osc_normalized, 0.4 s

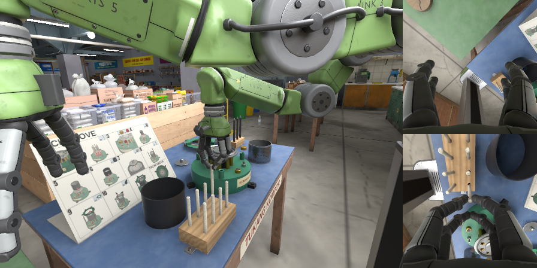R 378 43 927, 0 0 -100, 100 -4 0, 3, tips 18 -9 147, 18 10 147, -18 5 145, -18 -5 145. L 383 472 1059, 0 0 -100, 64 -77 0, 126, tips 18 74 147, 18 -74 147, -18 -74 147, -18 74 147. Base. Camera 111 544 1186, 51 -82 -28, -85 -52 -4

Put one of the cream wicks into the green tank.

[0.216, -0.388, 0.389, 0.000, 0.000, 0.000, 0.99, 0.000, 0.000, 0.000, 0.000, 0.000, 0.000, 0.000, 0.000, 0.000, 0.000, 0.000, 0.000, 0.000, 0.000, 0.000, 0.000, 0.000, 0.000, -1.00, 0.000, 0.000, 0.000, 0.000, 0.000, 0.000, 0.000, 0.000, 0.000, 0.000, 0.000, 0.000, 0.000, 0.000, 0.000]
